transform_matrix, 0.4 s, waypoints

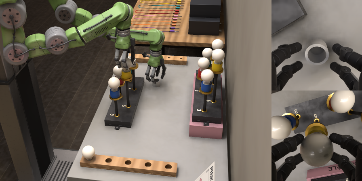R 483 7 288, 0 0 -100, 22 97 0, 41, tips 19 -28 146, 18 29 146, -18 28 147, -18 -28 146. L 585 275 48, -1 0 -100, 49 87 0, 50, tips 18 33 146, 18 -33 147, -18 -33 147, -18 33 146. Base. Camera 844 -1428 1121, -18 81 -56, 98 19 -4
right matrix: -0.975 0.223 0.001 0.483 0.223 0.975 0.000 0.007 -0.001 0.000 -1.000 0.288; gripper: 0.041; thumb: 0.019 -0.028 0.146; index: 0.018 0.029 0.146; middle: -0.018 0.028 0.147; ring: -0.018 -0.028 0.146
left matrix: -0.869 0.494 -0.006 0.585 0.494 0.869 -0.002 0.275 0.004 -0.005 -1.000 0.048; gripper: 0.050; thumb: 0.018 0.033 0.146; index: 0.018 -0.033 0.147; middle: -0.018 -0.033 0.147; ring: -0.018 0.033 0.146
base: 0.000 0.000 0.000

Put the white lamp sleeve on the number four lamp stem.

right matrix: -0.973 0.233 0.000 0.483 0.233 0.973 0.000 0.007 0.000 0.000 -1.000 0.288; gripper: 0.022; thumb: 0.019 -0.025 0.146; index: 0.018 0.024 0.146; middle: -0.018 0.024 0.146; ring: -0.018 -0.024 0.146
left matrix: -0.870 0.494 -0.004 0.585 0.494 0.870 -0.003 0.275 0.002 -0.004 -1.000 0.029; gripper: 0.049; index: 0.018 -0.032 0.147; middle: -0.018 -0.033 0.146; ring: -0.018 0.032 0.146
